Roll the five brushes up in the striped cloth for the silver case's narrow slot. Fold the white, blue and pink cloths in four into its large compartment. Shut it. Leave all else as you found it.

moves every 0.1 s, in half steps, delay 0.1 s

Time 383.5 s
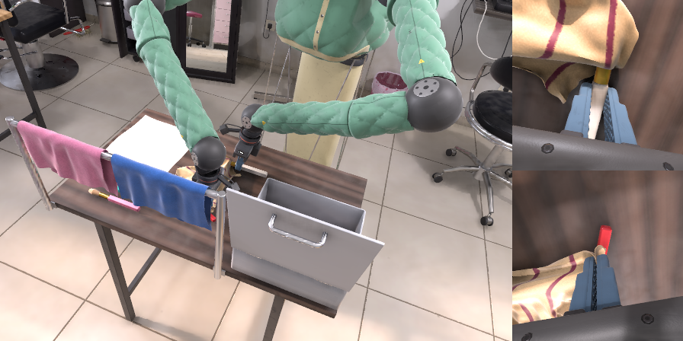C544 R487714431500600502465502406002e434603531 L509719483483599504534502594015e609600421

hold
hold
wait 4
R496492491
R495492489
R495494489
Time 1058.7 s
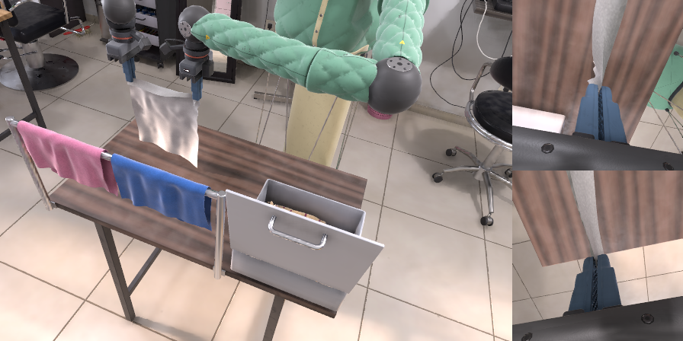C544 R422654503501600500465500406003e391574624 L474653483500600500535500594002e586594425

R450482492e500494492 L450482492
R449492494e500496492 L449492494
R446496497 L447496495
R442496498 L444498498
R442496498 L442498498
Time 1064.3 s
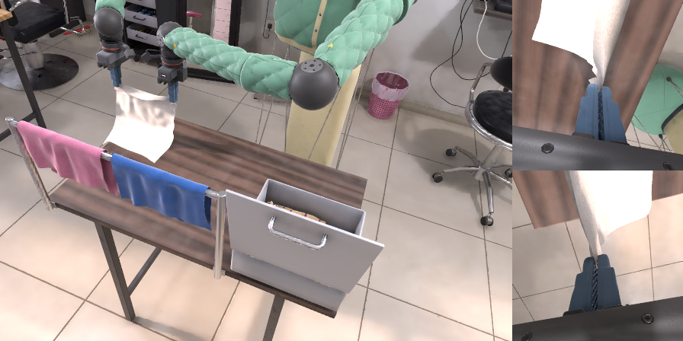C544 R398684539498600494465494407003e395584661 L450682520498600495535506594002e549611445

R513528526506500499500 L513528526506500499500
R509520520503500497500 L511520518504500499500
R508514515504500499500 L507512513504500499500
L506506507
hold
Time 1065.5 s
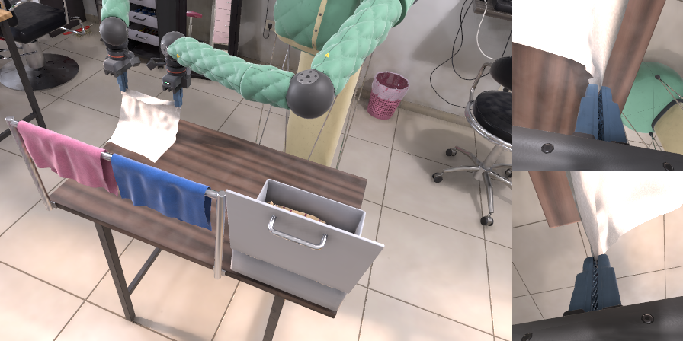C544 R400692546500600500465500406003e395586662 L453690526500600500535500594002e550618447

R532492490 L532496488
hold
hold
hold
L502498501
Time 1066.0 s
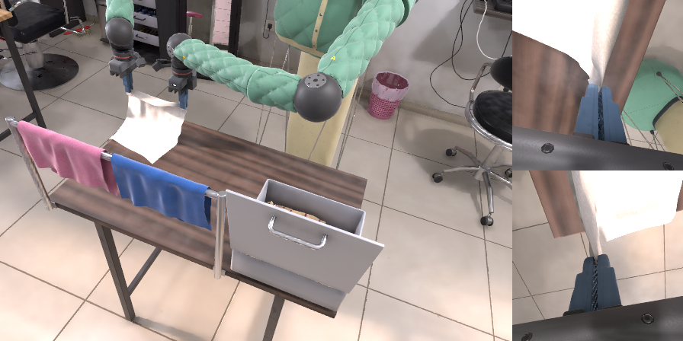C544 R405691544500600500465500406002e395587661 L457690524500600500535500594002e553618444

hold
L506498499
hold
R502496500
hold
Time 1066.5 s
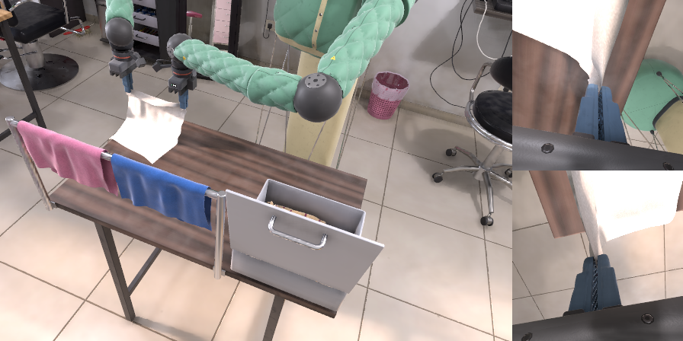C544 R405691544500600500465500406002e395587660 L457690524500600500535500594002e554618444

hold
hold
R499488494e495496481 L500488494
R497476486e495492479 L497476486e493484498
R492464477e494492475 L493464479
R489460472e493494473 L492456475
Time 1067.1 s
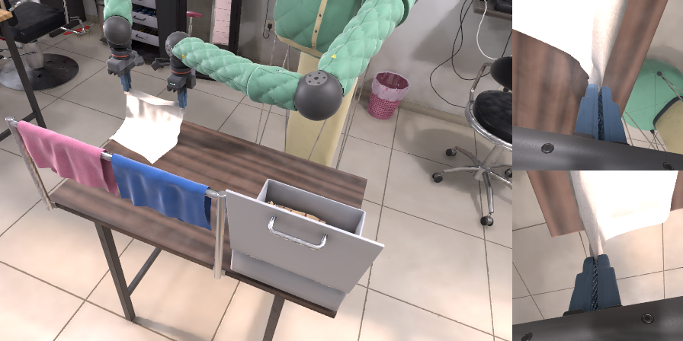C544 R404689542500600500465500406003e395586659 L456688522500600500535500594002e554616444

R485452465e492490467 L488448468
R484448463e491486465 L487444464
R483442459 L486438460
R486442460 L486438460
R485442458 L488438460
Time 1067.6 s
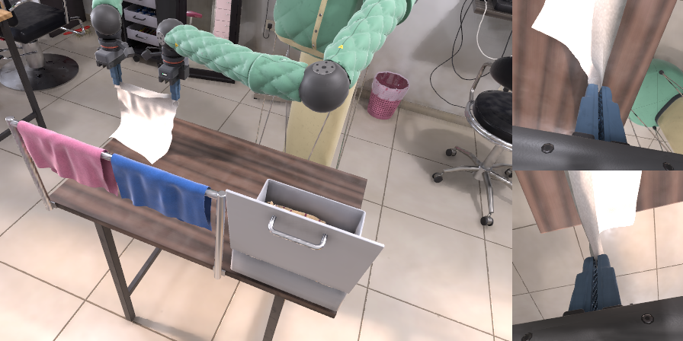C544 R400676532500600500465500406002e393582654 L452674513500600500535500594002e555608440

R483440459 L488438460
R485436458 L487436458
R486432460 L487430458
R486432460e495478456 L487430458e493460498
R485432458e494476454 L487432458
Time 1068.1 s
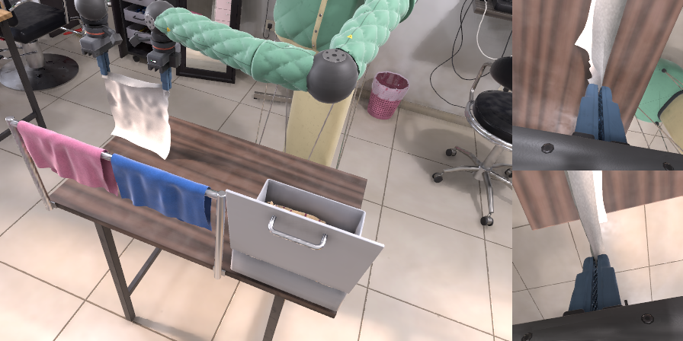C544 R395660521500600500465500406003e392578646 L448658502500600500535500594002e557599438

R485438458e495482448 L486436454
R485448456e495486450 L486444454
R486460454 L486456452
R484470453 L485470450
R484480453 L485480450
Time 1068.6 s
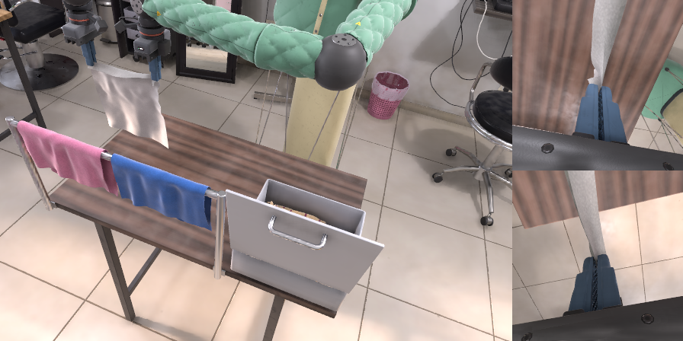C544 R391647509500600500465500406002e391572636 L443644490500600500535500594002e558589436

R484486453 L486486452
R486492460 L487492458
R489494466 L489494464
R492494475 L493494473
R495494481e501502463 L495496479
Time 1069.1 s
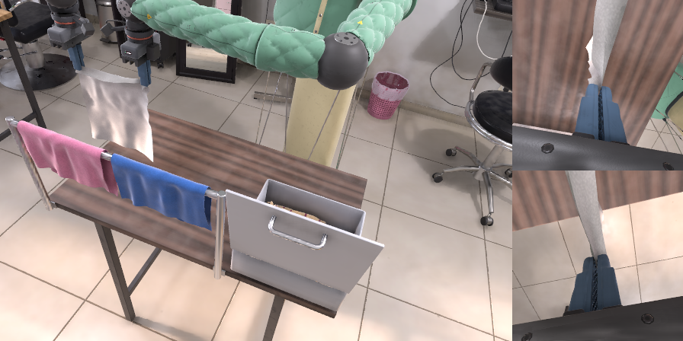C544 R387646499500600500465500406003e391572625 L439642479500600500535500594002e559588435

R498496490e501502471 L499496488
Re501500479
hold
hold
hold
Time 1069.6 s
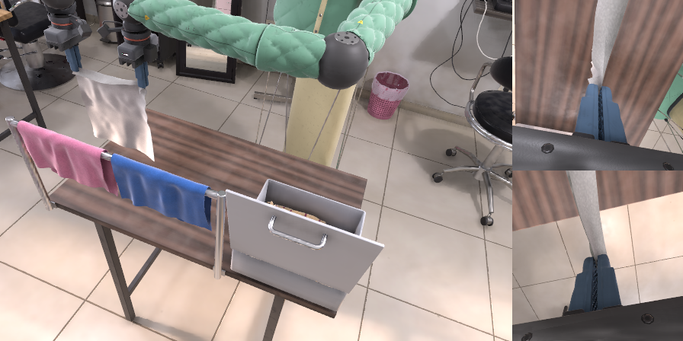C544 R386645496500600500465500406003e391571622 L438641476500600500535500594002e559588435

R502496500
hold
hold
hold
hold
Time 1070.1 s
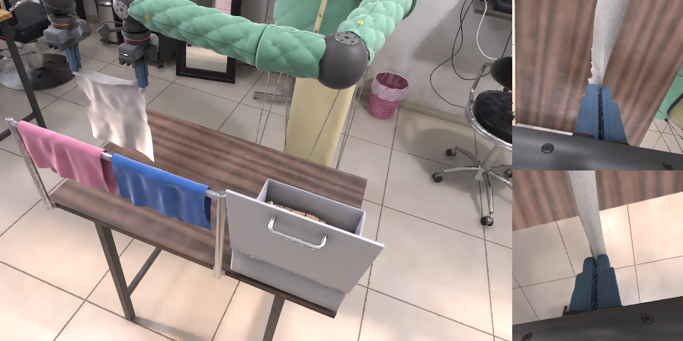C544 R386645496500600500465500406003e391571622 L438641476500600500535500594002e559588435

hold
hold
hold
hold
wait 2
R502506508 L504508507
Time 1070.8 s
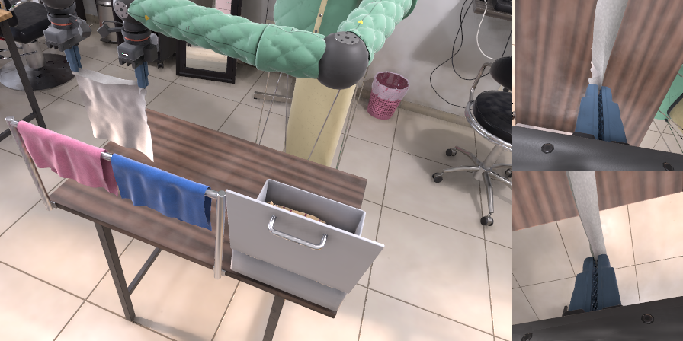C544 R386645496500600500465500406003e391571622 L438641476500600500535500594002e559588435

R501518512498500500500 L503518514498502500500
R501528520496500501500 L503528520496502501500
R503530526495500503500 L505532526494500501500e484514510
R508534533495500503500 L511538534494500501500
R516534539495500503500 L516536539494500501500
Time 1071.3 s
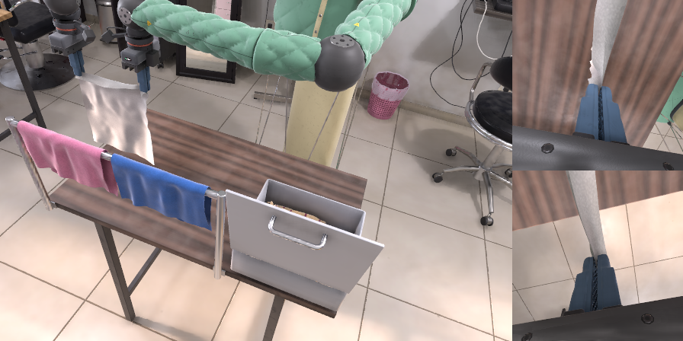C544 R386652500499600497465497406003e391573627 L438648480499600497535503594002e558590436

R521534548495502503500 L522534546494500501500
R524532552494500501500e502514539 L526534551494500501500
R524532554496500501500 L526534555494500501500
R522532554497500503500 L524532554
R524536554497500503500 L524534554496500501500
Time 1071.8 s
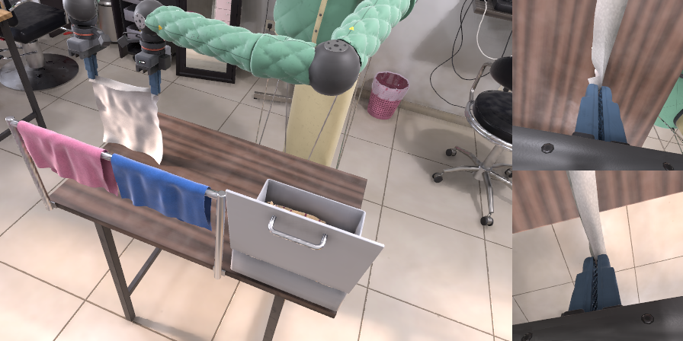C544 R391661512497600492465492407002e391577639 L443657493497600492535508593002e556593437

R522534552496500501500 L522534552496500501500
R521534548 L521536550
R521538548 L523538548
R523540548 L522542546e485528514
R520540546 L522540546
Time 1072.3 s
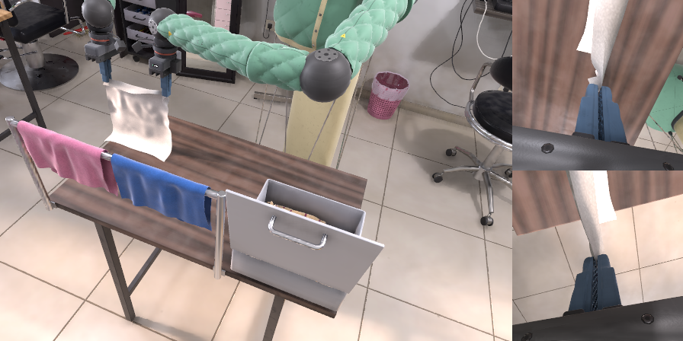C544 R395671525497599490465490407002e393581652 L448668506497599490535510593002e554600440

R520542546e504512517 L522542546
R520542545502500500500e503510514 L520544545502500500500
R519542543506500499500e501510506 L519542543506500499500
R519544541508500498500 L519544541508500498500
R515538533508500498500 L517538533508500498500
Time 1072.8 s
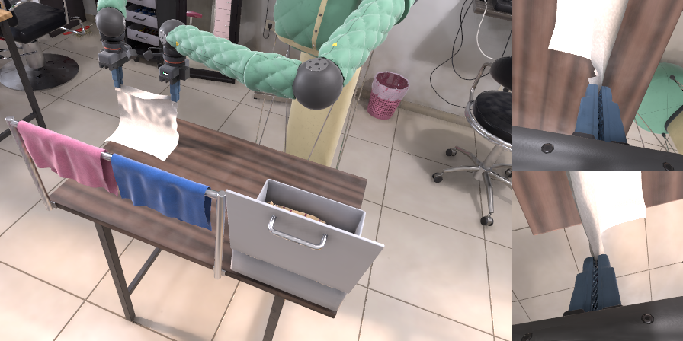C544 R400682536498600492465492407002e395584659 L452678516497600492535508593002e551607443

R514534530508500498500 L516536529507500496500
R510526524508500498500 L512528524507500496500
R510524522506500499500 L511524520506500499500
R508518516504500499500 L508516516504500499500
R507512511 L507512513
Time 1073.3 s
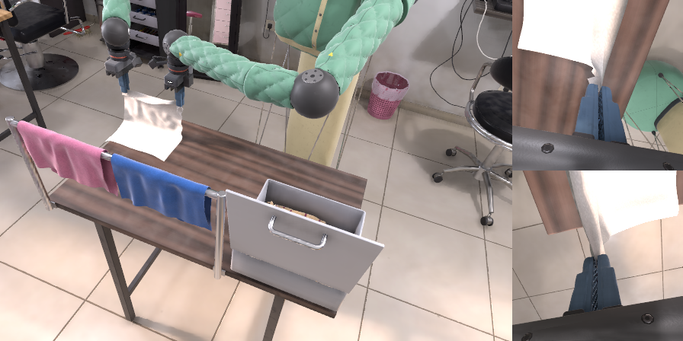C544 R402691543500600498465498406002e395586661 L454688523500600499535501594002e552616445

R503504505
hold
hold
hold
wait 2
R500498494504500499500 L500500492504500499500
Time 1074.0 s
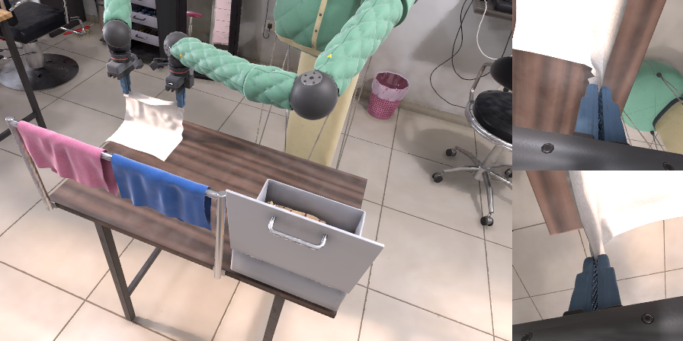C544 R403694545500600499465499406002e395587661 L455690525500600499535501594002e551617446

R497500486508500498500 L497502482508500498500
R494504477510500498500 L495506472511500495500
R493508473512500497500 L491510465513500495500
R490512469513500495500 L488514462513500495500e508514500
R488514470515500494500 L488516460513500495500e508514500
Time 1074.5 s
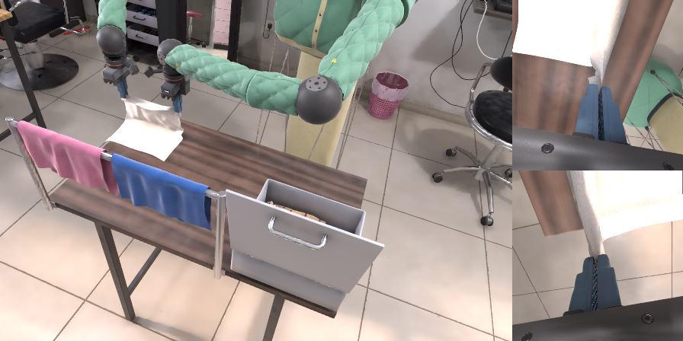C544 R401696540503600507465507407002e393588653 L453692519503600508535491593002e555620444

R490518468514500497500 L488520462513500495500e505520505
R490520469514500497500 L489526464514500497500e504526507
R490522469512500497500e494514421 L489530466512500497500
R490526469512500497500e497518422 L491532463509500496500
R490528469510500498500e499520424 L491532465509500496500
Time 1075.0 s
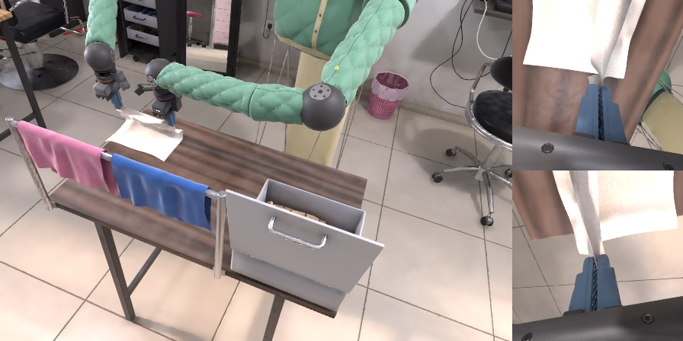C544 R398702531508598519465520408002e391590636 L449699509507598520534479591002e558624444

R491530473510500498500 L490536468508500498500
R491530473 L490538468504500499500
R491532473 L492538467
R493532479 L493538473
R496532483498500500500 L495538479496500501500
